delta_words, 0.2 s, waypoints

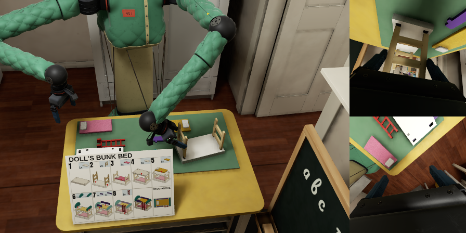R -445 1128 1126, 0 100 0, -36 0 -93, 110. L 74 1225 1076, 66 71 23, -32 0 95, 103. Base. Camera 1360, 3 71 70, 100 -4 0

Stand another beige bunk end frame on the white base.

R right 0 tipaway 0 L right 1 down 14 tipnear 1 close 11 B500500500
